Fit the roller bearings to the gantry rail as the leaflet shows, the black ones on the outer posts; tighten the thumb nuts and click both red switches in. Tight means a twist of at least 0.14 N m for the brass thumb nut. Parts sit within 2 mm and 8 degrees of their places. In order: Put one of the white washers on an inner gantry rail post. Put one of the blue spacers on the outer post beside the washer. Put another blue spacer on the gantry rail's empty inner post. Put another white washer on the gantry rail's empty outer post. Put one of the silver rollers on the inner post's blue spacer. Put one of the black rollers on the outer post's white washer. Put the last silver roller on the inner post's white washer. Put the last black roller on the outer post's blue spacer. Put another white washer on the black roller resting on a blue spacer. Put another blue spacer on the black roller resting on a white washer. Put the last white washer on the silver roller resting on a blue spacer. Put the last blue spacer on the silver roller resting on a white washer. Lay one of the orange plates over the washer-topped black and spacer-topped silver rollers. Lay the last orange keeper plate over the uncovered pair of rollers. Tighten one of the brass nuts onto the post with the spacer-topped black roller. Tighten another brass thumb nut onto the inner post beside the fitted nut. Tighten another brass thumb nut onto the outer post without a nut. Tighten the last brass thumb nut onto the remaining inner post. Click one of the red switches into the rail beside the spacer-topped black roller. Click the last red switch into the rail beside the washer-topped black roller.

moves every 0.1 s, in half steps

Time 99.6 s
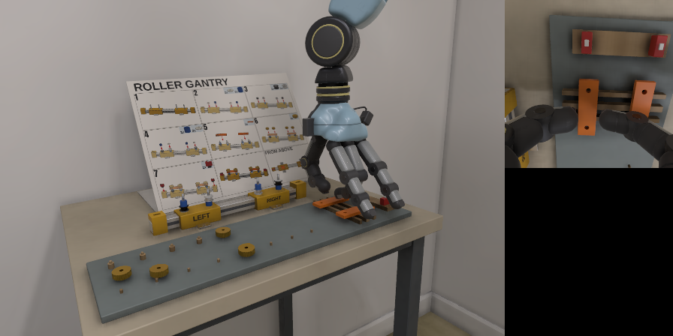C515 R535561417500600500550500414021t500477658i530625657m500521660r470620662e598401382

R500522500r500503497
R500514500
Rr500503497
R500502500r500503497
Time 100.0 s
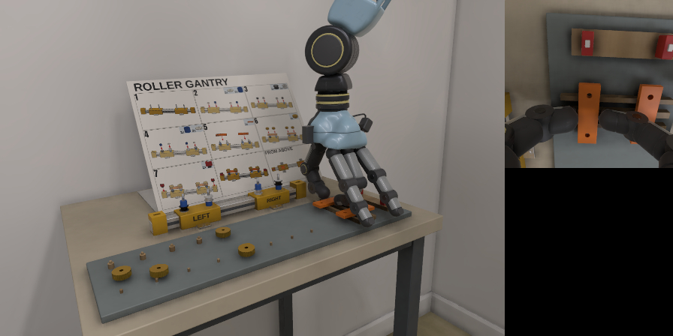C515 R535563417500600500550500414021t500477658i530625657m500521660r470617663e596404383

Rr500503497
hold
Rt500504500m500496500r500508493
Rt500505500m500495500
Rm500495500
